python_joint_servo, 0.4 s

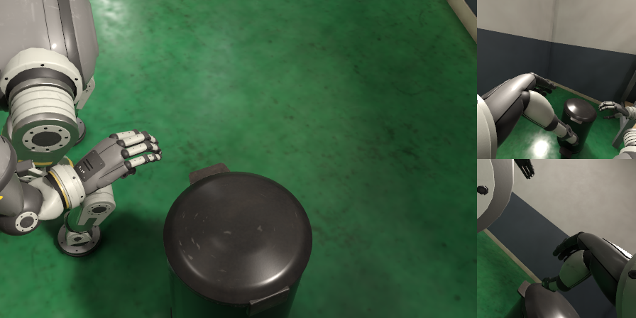R joints -8 24 4 78 -5 68 18, 301 -303 474, 70 28 -66, 62 24 75, 44, tips 12 11 104, 18 67 105, 3 68 105, -10 68 102, -23 70 92. L joints 13 41 -12 140 83 -44 -11, 406 46 679, -35 -73 -58, -81 55 -21, 81, tips 13 10 103, 18 -89 104, 3 -89 105, -11 -90 102, -24 -88 86. Torso joints 33. Camera 272 -863 1236, 19 55 -81, 97 -25 5
right.servo_j([-0.140, 0.413, 0.071, 1.360, -0.089, 1.183, 0.310])
right.gripper.move(0.044)
right.move_thumb(0.012, 0.011, 0.104)
right.move_index(0.018, 0.067, 0.105)
right.move_middle(0.003, 0.068, 0.105)
right.move_ring(-0.010, 0.068, 0.102)
right.move_little(-0.023, 0.070, 0.092)
left.servo_j([0.225, 0.718, -0.211, 2.438, 1.454, -0.776, -0.184])
left.gripper.move(0.081)
left.move_thumb(0.013, 0.010, 0.103)
left.move_index(0.018, -0.089, 0.104)
left.move_middle(0.003, -0.089, 0.105)
left.move_ring(-0.011, -0.090, 0.102)
left.move_little(-0.024, -0.088, 0.086)
torso.move(0.033)

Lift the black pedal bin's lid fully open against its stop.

right.servo_j([-0.112, 0.413, 0.056, 1.331, -0.097, 1.182, 0.313])
right.move_thumb(0.012, 0.011, 0.105)
right.move_middle(0.003, 0.067, 0.105)
right.move_ring(-0.010, 0.069, 0.102)
right.move_little(-0.023, 0.069, 0.092)
left.servo_j([0.226, 0.718, -0.211, 2.437, 1.454, -0.776, -0.183])
